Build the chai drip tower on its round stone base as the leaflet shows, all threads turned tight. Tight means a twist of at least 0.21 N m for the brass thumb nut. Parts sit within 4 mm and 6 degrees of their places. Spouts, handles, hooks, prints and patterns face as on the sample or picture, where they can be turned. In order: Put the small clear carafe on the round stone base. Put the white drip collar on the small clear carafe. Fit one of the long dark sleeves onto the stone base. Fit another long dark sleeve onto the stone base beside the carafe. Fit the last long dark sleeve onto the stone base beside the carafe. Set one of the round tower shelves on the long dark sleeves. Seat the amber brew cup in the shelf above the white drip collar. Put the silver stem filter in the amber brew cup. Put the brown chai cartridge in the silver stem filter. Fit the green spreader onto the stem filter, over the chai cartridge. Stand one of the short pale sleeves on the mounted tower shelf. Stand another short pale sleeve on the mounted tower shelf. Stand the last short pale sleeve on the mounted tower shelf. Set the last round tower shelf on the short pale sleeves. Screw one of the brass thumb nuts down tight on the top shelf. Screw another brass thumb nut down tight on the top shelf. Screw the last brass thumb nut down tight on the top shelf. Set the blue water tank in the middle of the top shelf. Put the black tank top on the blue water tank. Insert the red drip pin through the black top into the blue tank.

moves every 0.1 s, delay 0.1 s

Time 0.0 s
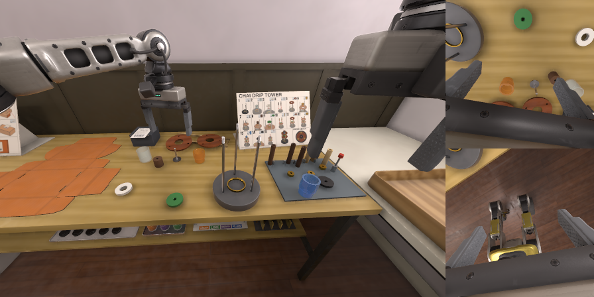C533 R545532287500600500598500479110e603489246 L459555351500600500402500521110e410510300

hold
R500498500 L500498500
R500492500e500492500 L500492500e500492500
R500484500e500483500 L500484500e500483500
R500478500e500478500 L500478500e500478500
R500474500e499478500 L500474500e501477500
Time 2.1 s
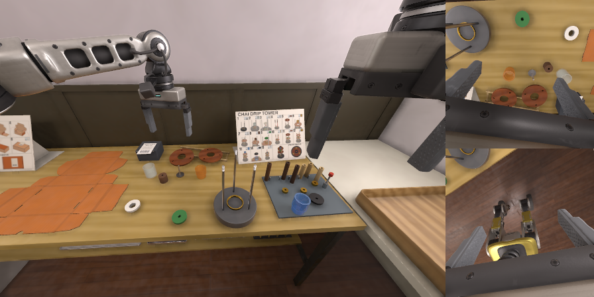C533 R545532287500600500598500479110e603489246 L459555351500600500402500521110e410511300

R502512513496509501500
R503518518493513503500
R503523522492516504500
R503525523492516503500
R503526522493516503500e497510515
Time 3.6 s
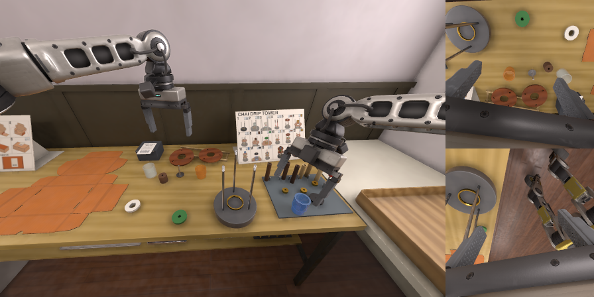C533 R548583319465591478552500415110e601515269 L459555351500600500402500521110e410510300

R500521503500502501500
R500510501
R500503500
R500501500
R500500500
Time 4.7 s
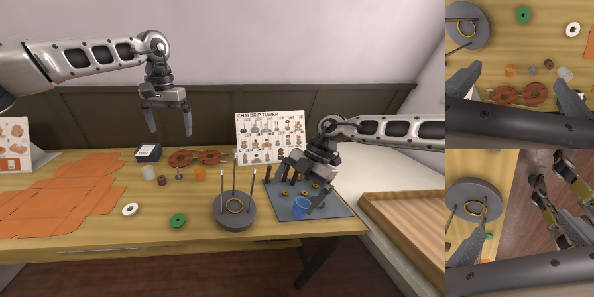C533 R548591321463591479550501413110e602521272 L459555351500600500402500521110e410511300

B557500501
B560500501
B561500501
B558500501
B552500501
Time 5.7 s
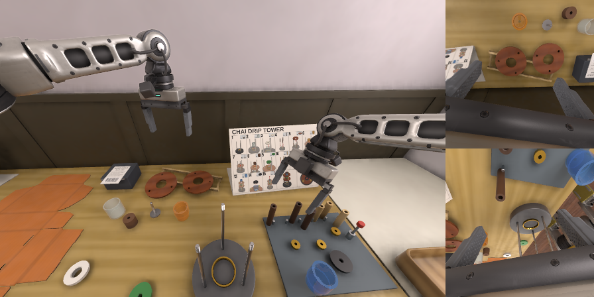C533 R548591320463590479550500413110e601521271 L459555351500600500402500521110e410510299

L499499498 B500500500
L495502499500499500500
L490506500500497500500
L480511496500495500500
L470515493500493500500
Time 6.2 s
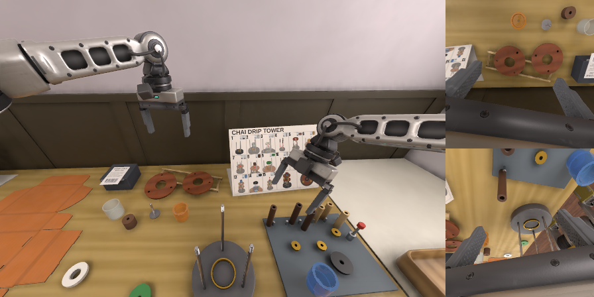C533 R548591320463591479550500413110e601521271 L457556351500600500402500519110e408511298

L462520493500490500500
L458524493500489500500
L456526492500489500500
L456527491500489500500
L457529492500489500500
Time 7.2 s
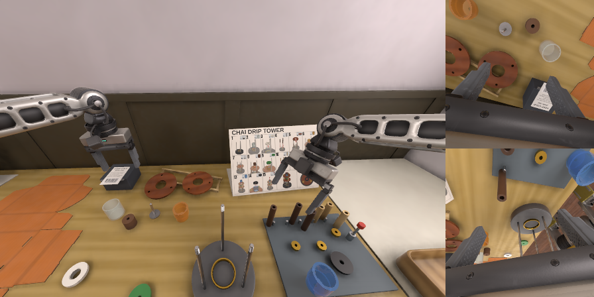C533 R548591320463591479550500413110e602521271 L413585343501600500402501481086e382528278

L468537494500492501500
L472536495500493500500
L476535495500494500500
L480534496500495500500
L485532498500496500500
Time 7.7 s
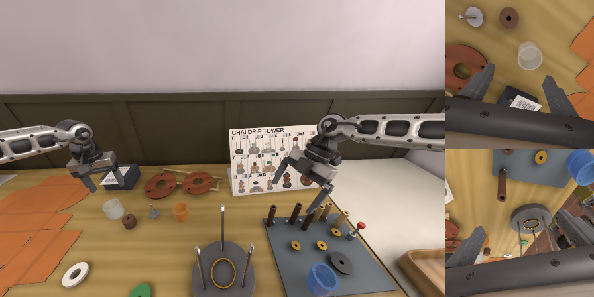C533 R548591320463591479550500413110e602521271 L397605339500600500406500467075e378535271

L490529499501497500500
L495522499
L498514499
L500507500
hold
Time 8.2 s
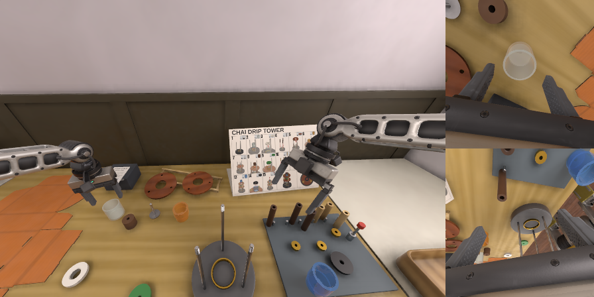C533 R548591320463591479550500413110e602521271 L392619338500600501407501462075e378537272

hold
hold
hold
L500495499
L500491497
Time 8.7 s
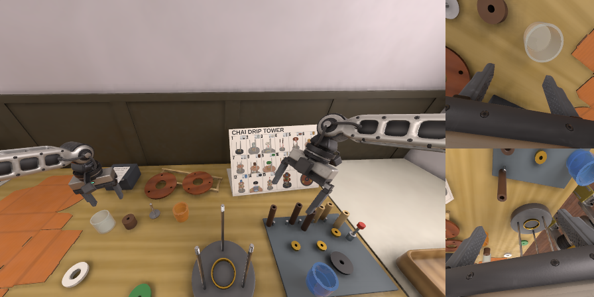C533 R548591320463591479550500413110e602521271 L392619338500600501407500462075e378537272

L499490489
L497493480499500501500
L496499475
L497505475
L498509483
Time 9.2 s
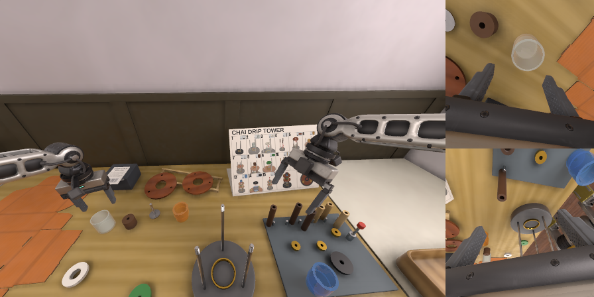C533 R548591320463591479550500413110e602521271 L391616329499600500407500462075e375538264

L499509492
L500506497
hold
hold
hold
L500504501
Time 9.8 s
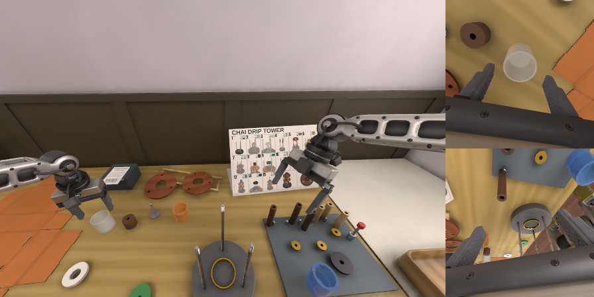C533 R548591320463591479550500413110e602521271 L390619326499600500407500462075e374539260

L500509501
L500516500
L499520500500499499500
L499521500
L500519500
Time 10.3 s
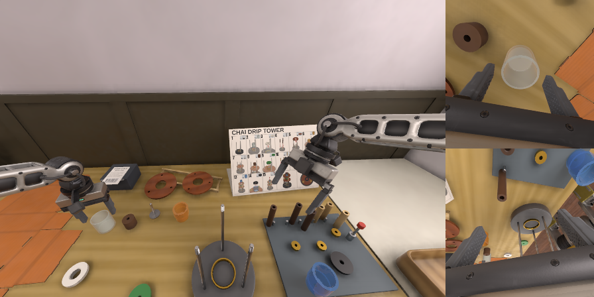C533 R548591320463591479550500413110e602521271 L390626326500600500408500462075e375539263

L500515500
L500509500
L500504500
hold
hold
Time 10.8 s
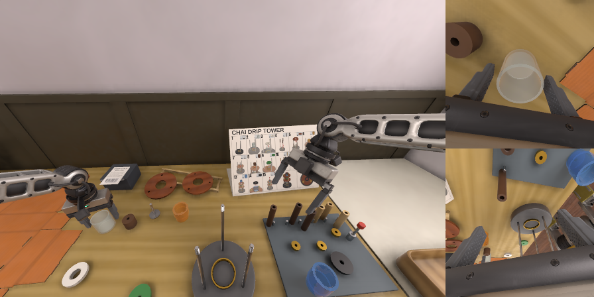C533 R548591320463591479550500413110e602521271 L390633326500600500408500461075e376540266

L500500500500500500474
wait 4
L500500500500500500492
hold
hold
L500494500
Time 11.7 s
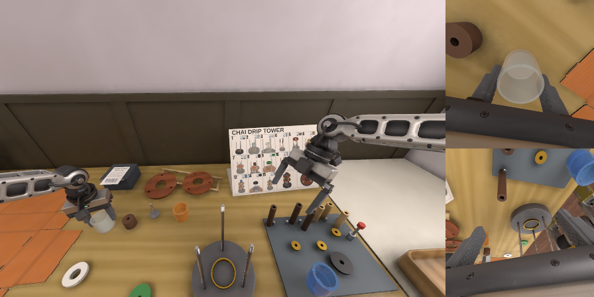C533 R548591320463591479550500413110e602521271 L390633326500600500408500461055e376540266

L501488500
L506478498
L512470495500501500500
L522465493500502500500
L531465490499503500500
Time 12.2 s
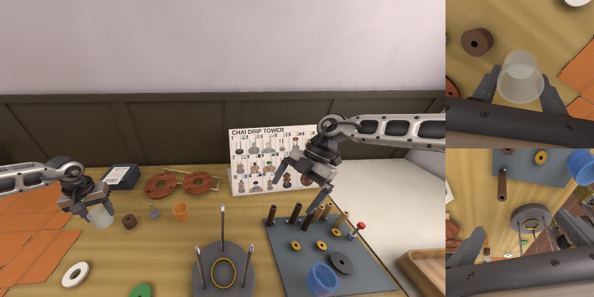C533 R548591320463591479550500413110e602521271 L394622325500600500407500462055e374539261

L537467488499504500500
L540469487500504500500
L541471486500504500500
L542472485499504499500
L543474486499504499500
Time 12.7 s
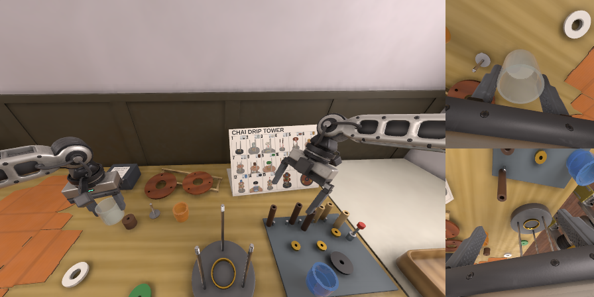C533 R548591320463591479550500413110e602521271 L415604318500600500405500469055e374538259

L543475486500504500500
L543475485500504500500
L544475485499504499500e511488525
L544476486499504499500e515482530
L544477486500504500500e517482532
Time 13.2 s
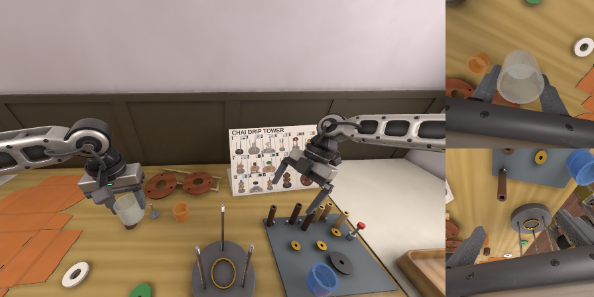C533 R548591320463591479550500413110e602521271 L439590309500600500403500477055e377535270

L544476485500504500500e521481533
L544476485499504499500
L543476486500504499500
L542477486500504500500
L541478486500504500500
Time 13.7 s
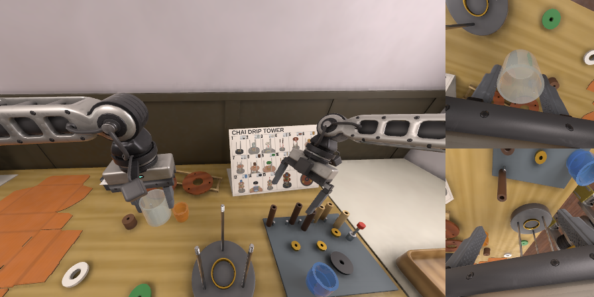C533 R548591320463591479550500413110e602521271 L463577301500600500401500484055e390523288

L540480487500504499500e536477523
L538481487499503499500e536477518
L536481488499503499500
L535482489500503499500
L533484489500503500500
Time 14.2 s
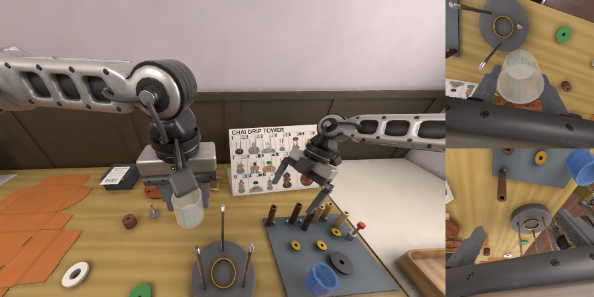C533 R548591320463591479550500413110e602521271 L484565294500600499400500491055e410511300

L531486489500503500500
L528489491500503499500
L520494493e521490502
L512498496500501500500
L506500498
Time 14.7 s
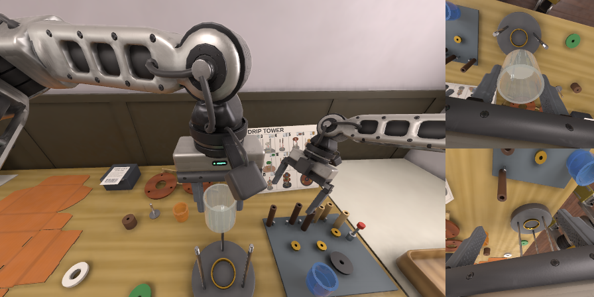C533 R548591320463591479550500413110e602521271 L499560289500600500400500495055e427504304

hold
hold
hold
L499506500
L499514499500500499500
L499524499
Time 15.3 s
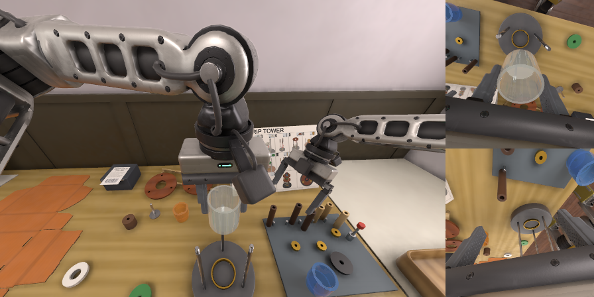C533 R548592320463591479550500413110e602521272 L500561289500600500400500496055e429504305

L500533500
L501539500
L500542500e506517508
L500542500e507517507
L500542500e506521508
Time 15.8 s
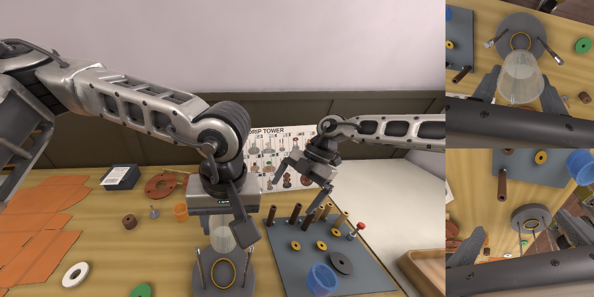C533 R548592320463591479550500413110e602521271 L500580289501600499400501496055e431512309

L500542500e507523508
L500542500e508522507
L500542500e509522506
L500541500e509523505
L500540500e509524504
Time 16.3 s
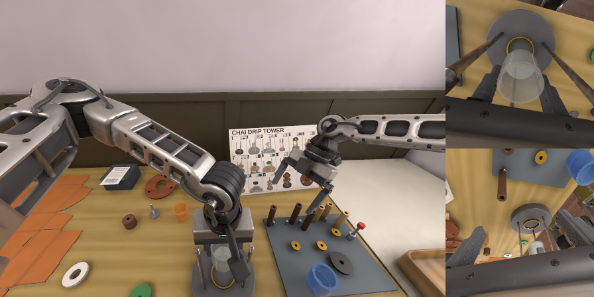C533 R548591320463591479550500413110e602521271 L500604289501600499400501496055e435524313

L500537500e508522503
L500528500
L500519500
L500512500
L500509500
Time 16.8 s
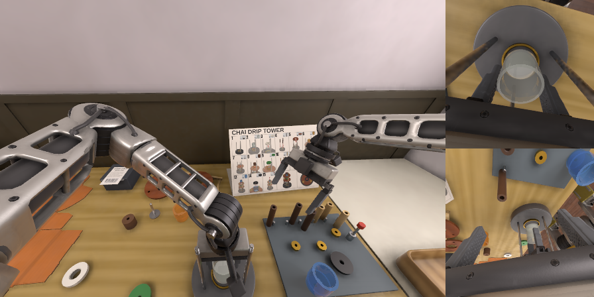C533 R548591320463591479550500413110e602521271 L500621289501600500400501496055e439535314

L500507500
L500506500
L501504500
hold
hold
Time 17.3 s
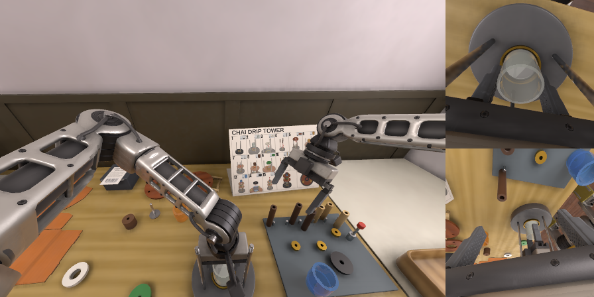C533 R548591320463591479550500413110e602521271 L500625289501600500400501496055e440537314

L500500500
hold
L500500500500500500500
hold
L500500500500500500510
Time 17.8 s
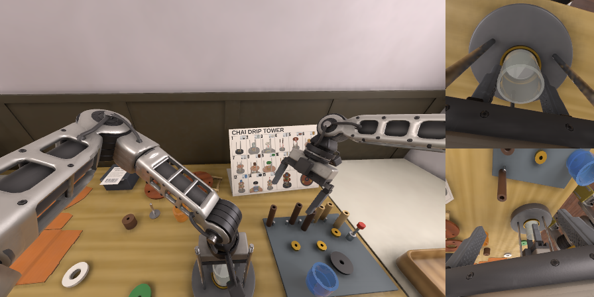C533 R548591320463591479550500413110e602521271 L500625289501600500400501496055e440537314

L500500500500500500508
hold
hold
hold
hold
L500495500
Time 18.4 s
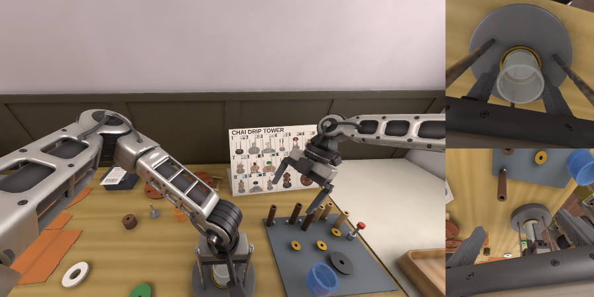C533 R548591320463591479550500413110e602521271 L500625289501600500400501496063e440537314

L500487500
L500475500
L500465500499500500500
L500455501
L499449501
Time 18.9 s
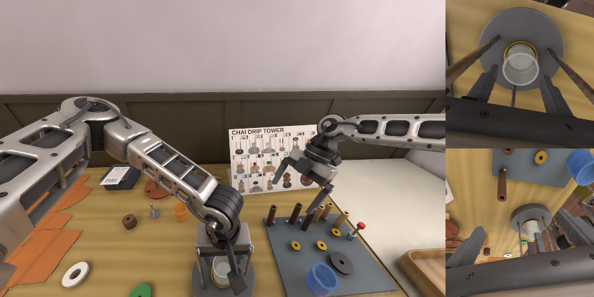C533 R548591320463591479550500413110e602521271 L500612289501600499400501496063e438531314

L498446501
L497446502500500500500e486468490
L494446505e482470488
L489448508500499500500e477477487
L482456515500498500500e472484486
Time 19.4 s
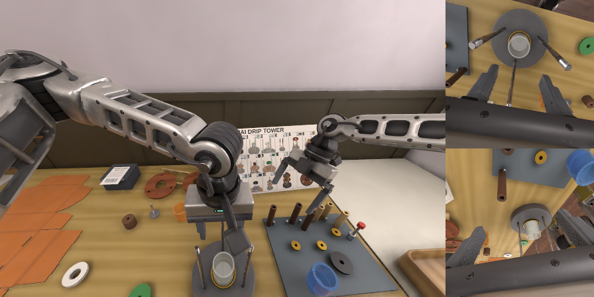C533 R548591320463591479550500413110e602521271 L497582291501600500400501496063e429514309

L475466521500498501500
L468483527500497501500
L463499530500496500500
L460513531500496500500
L460521530500496501500
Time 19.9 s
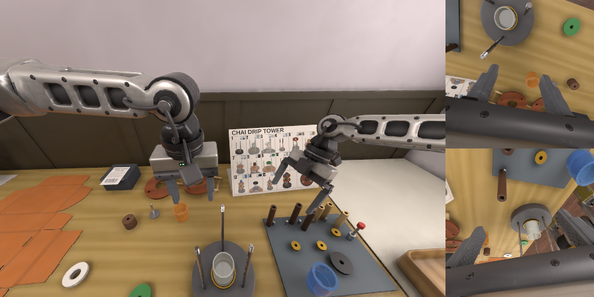C533 R548591320463591479550500413110e602521271 L481571304502600500401502490063e410513301

L460525528500496501500e469519483
L459527524500496500500e470519480
L457528519500496500500e470519477
L455528515500496501500e473518476
L454528509501496501500
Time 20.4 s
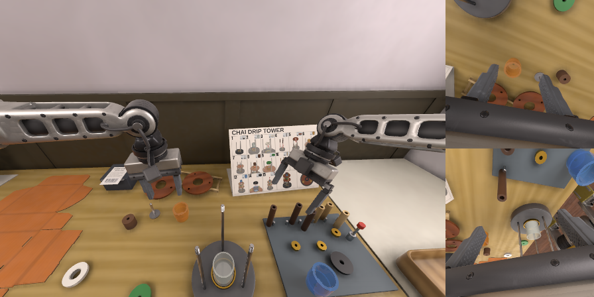C533 R548591320463591479550500413110e602521271 L458586317501600499402501482063e392524291

L454529504501496501503
L454529498500496500500
L455529493500496500500
L455528487500496501500
L456527482500496501504
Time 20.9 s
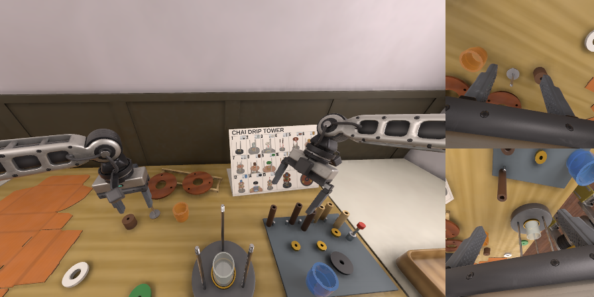C533 R548591320463591479550500413110e602521271 L432602316501600499403501475066e379535273

L458526478500496500500
L460525475500496500503
L461524473501496501500e493510453
L463523472500496501500e495509453
L466522474500497500500
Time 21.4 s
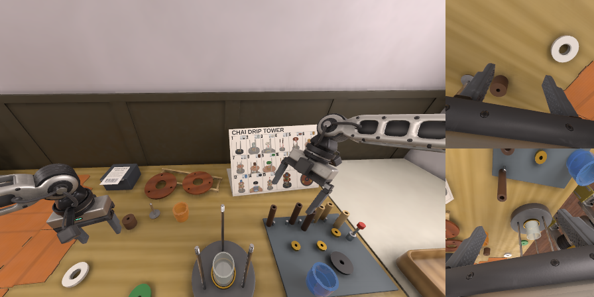C533 R548591320463591479550500413110e602521271 L410616303500600500405500468073e371541248

L468522475500497500500
L471522478500497501500
L475520481500498501503
L484516487500499500500e502502487
L491512493500499500500
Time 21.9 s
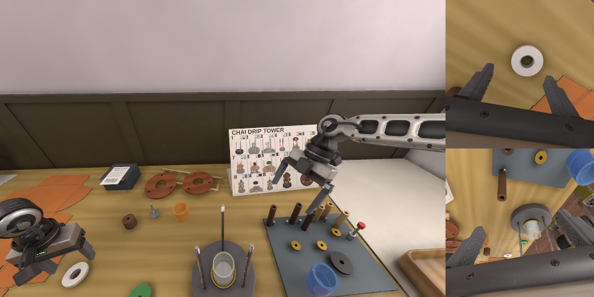C533 R548591320463591479550500413110e602521271 L394628291500600500407500463076e372542230

L496506498
L499502499
hold
hold
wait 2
L500504500
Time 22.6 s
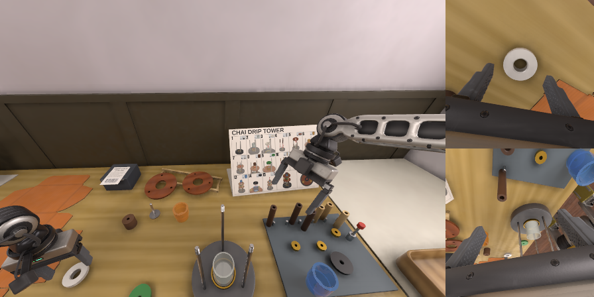C533 R548591320463591479550500413110e602521271 L392630290500600500407500463076e372543229

L500508500e499497508
L500513500e498493513
L500516500500499500500e498493516
L500514500e498493514
L500509500e499495510
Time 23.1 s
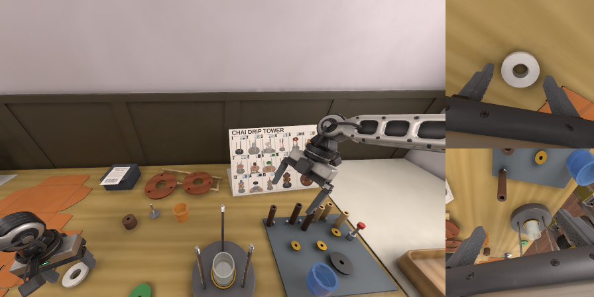C533 R548591320463591479550500413110e602521271 L392636289500600499408500462076e371540234

L500504500
hold
L500500499
L500500499500500500473
hold
hold
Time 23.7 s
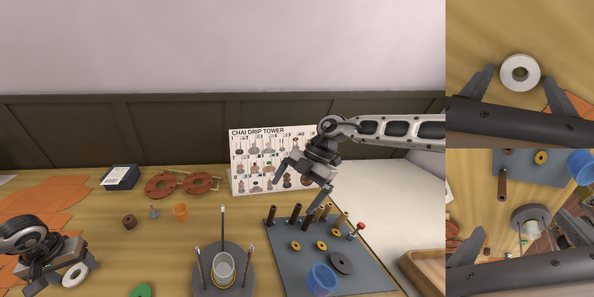C533 R548592320463591479550500413110e602521271 L392638289500600500408500462065e371539236

hold
hold
L500500500500500500493
L500500500500500500504
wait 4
L500494500
L500487500
L500476500
L502466502
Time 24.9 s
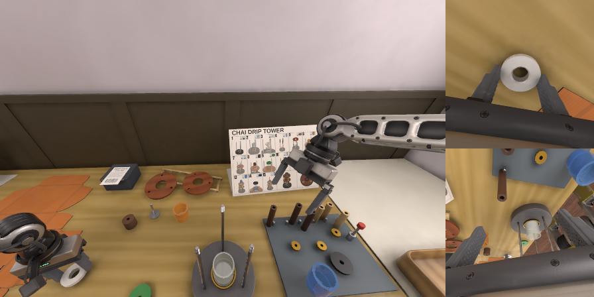C533 R548592320463591479550500413110e602521271 L393635289500600500408500462055e371539234

L510461508500501500500e501500489
L519460515500502500500e500504502
L528464522500503500500
L535470527500504500500
L538475529499504500500
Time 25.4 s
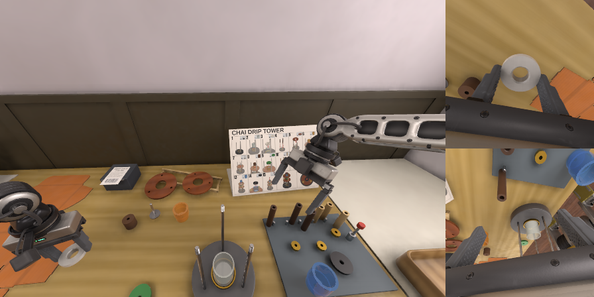C533 R548591320463591479550500413110e602521272 L400615295500600500407500464055e371539233

L540478530500503500500
L541480530500503500500
L542481528500504500500
L544480524500505499500
L546479520500505499500
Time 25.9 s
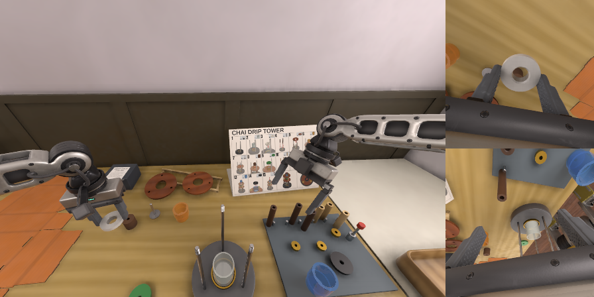C533 R548591320463591479550500413110e602521271 L422603311500600499404499471055e374538260

L547479514500504500500
L548479509501504500500e523490541
L548478502501505500500e524487537
L548477496500505499500e528487535
L548478490499504499500e529486532
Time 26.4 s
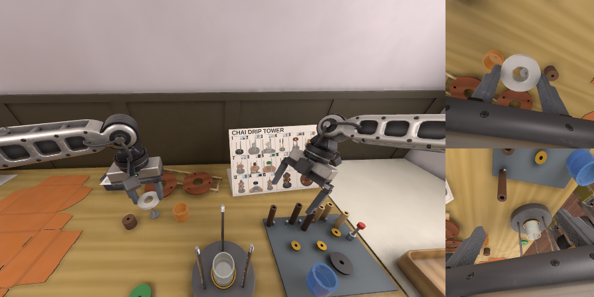C533 R548591320463591479550500413110e602521271 L449591318499600500402500480055e385533284

L547479484500504500500e531486530
L545479479500505500500e531488527
L543480475500505499500e532485523
L540482471500504499500
L538483470499503500500
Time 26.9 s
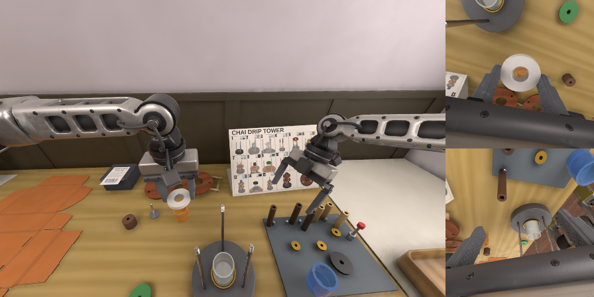C533 R548591320463591479550500413110e602521271 L474579309500600500401500488055e403525300

L536484470499503500500
L535486472500504499500
L532489475500504499500
L527492478e532488507
L519498484499501500500e524491504
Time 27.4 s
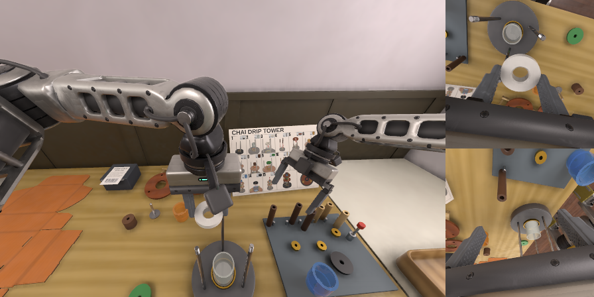C533 R548591320463591479550500413110e602521271 L494571293500600500400500495055e423517308

L511502491
L505502496500501500500
hold
hold
hold
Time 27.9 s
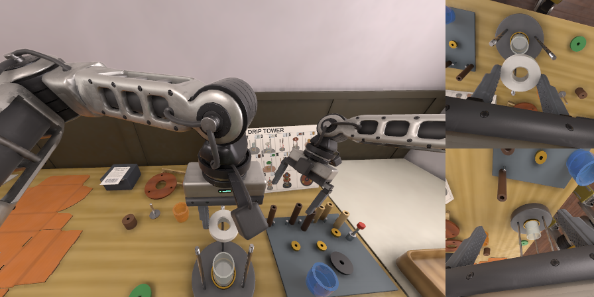C533 R548591320463591479550500413110e602521271 L500571288500600500400500497055e431515310

L500506501500500499500
L500513502
L500523502
L500532501
L500538500
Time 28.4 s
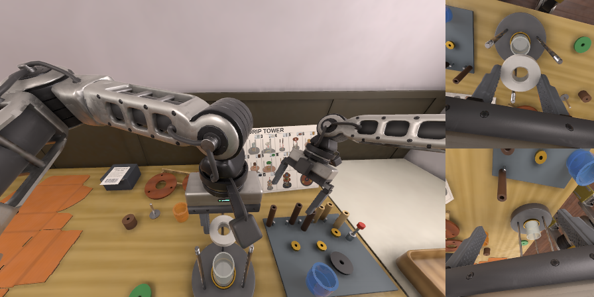C533 R548591320463591479550500413110e602521271 L500578289500600500400500497055e431518311

L500540500
L500541500e504519504
L500540500
L500540500
L500538500
